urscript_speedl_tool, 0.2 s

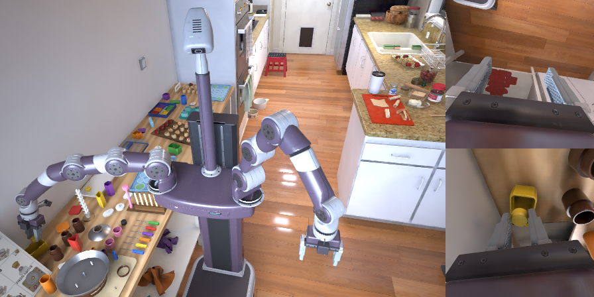R -901 1060 865, -19 97 -14, 96 15 -23, 31. L 270 861 583, 0 100 0, 97 0 -23, 94. Base. Camera 1154, -3 58 82, 100 5 0

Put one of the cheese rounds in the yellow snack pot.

speedl(in_tool([0.015, 0.013, 0.039, 0.00, 0.00, 0.00]), a=5) # right
rq_move(176) # right
speedl(in_tool([0.002, 0.000, -0.001, 0.00, 0.00, 0.00]), a=5) # left
rq_move(0) # left
set_base([0.000, 0.000, 0.00])
